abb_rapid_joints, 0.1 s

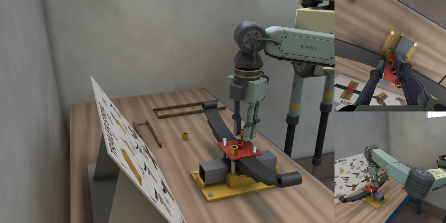R joints -67 103 77 101 75 100 136, 699 129 134, 0 0 -100, -14 99 0, 27. Torso joints 582. Base. Camera 1268 666 515, -49 -78 -39, -84 54 -3
MoveAbsJ [-67.5,103.3,77.3,100.5,74.5,99.5,135.9], vmax, fine, tool0;
g_MoveTo 26.8;
Set_torso [581.7];
Set_base [0.0,0.0,0.0];

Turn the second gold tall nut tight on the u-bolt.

MoveAbsJ [-68.2,106.0,79.7,100.6,72.4,96.7,111.4], vmax, fine, tool0;
Set_torso [582.9];
Set_base [0.0,-0.1,0.0];
